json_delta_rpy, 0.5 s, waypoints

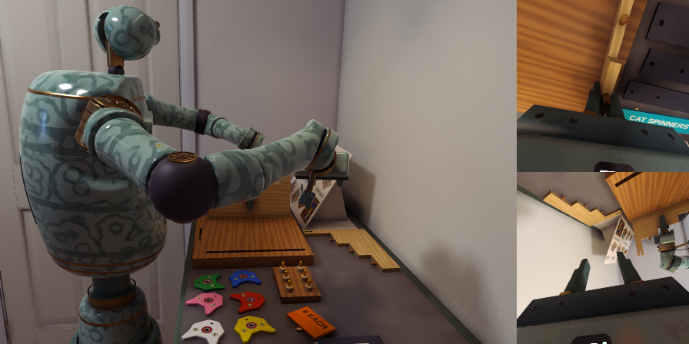R 509 -235 266, 46 71 -54, -86 51 -7, 50. L 420 145 86, -1 -3 -100, 15 99 -3, 12. Base. Camera 132 -1050 504, 25 94 -24, 97 -25 2

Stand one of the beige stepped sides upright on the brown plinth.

{"right": {"position": {"x": 1.1, "y": 0.3, "z": -0.3}, "rotation": {"roll": 0.0, "pitch": 0.1, "yaw": 0.1}}, "left": {"position": {"x": -0.6, "y": -1.9, "z": -18.8}, "rotation": {"roll": 1.7, "pitch": -0.2, "yaw": 0.0}, "grip": 0.00}}
